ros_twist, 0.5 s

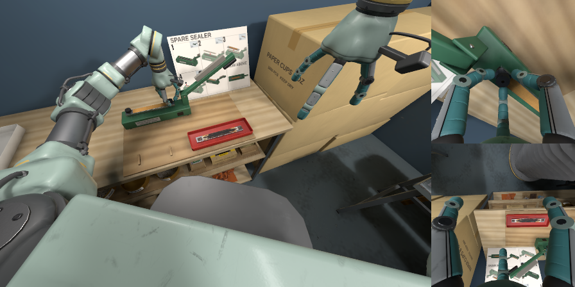R 423 -160 329, 0 0 -100, 0 100 0, 142, tips 0 -82 147, 71 41 147, -71 41 147. L 593 343 96, 0 0 -100, -96 -27 0, 34, tips 0 25 146, 22 -13 146, -21 -12 147. Base. Camera 97 15 544, 55 12 -83, 21 -98 0

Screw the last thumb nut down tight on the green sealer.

right_twist: {linear: {x: 0.000, y: 0.000, z: 0.000}, angular: {x: 0.00, y: 0.00, z: 0.00}}
right_gripper: {position: 0.142}
right_thumb: {thumb_x: 0.000, thumb_y: 0.000, thumb_z: 0.000}
right_index: {index_x: 0.000, index_y: 0.000, index_z: 0.000}
right_middle: {middle_x: 0.000, middle_y: 0.000, middle_z: 0.000}
left_twist: {linear: {x: 0.000, y: 0.001, z: 0.001}, angular: {x: 0.00, y: 0.00, z: 0.02}}
left_gripper: {position: 0.025}
left_thumb: {thumb_x: 0.000, thumb_y: -0.008, thumb_z: 0.000}
left_index: {index_x: -0.008, index_y: 0.004, index_z: 0.000}
left_middle: {middle_x: 0.009, middle_y: 0.006, middle_z: 0.000}
cmd_vel: {linear: {x: 0.000, y: 0.000}, angular: {z: 0.000}}
